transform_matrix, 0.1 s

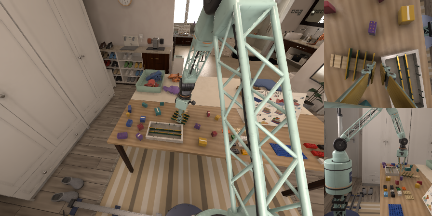R 708 149 75, -1 1 -100, -94 35 2, 18. Base. Camera 63 221 783, 73 10 -67, 13 -99 0
matrix: -0.349 -0.937 -0.013 0.708 -0.937 0.349 0.014 0.149 -0.009 0.017 -1.000 0.075; gripper: 0.018
base: 0.000 0.000 0.000

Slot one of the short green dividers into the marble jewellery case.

matrix: -0.390 -0.921 -0.002 0.723 -0.921 0.390 -0.002 0.135 0.002 0.001 -1.000 0.073
